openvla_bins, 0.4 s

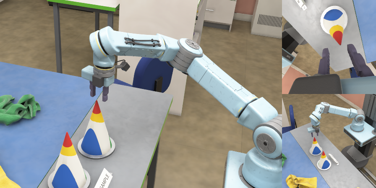R -123 10 1247, -8 85 52, -85 -33 41, 38. Camera 1722, 7 -85 -53

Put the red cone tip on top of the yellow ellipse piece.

180 110 104 128 128 128 254
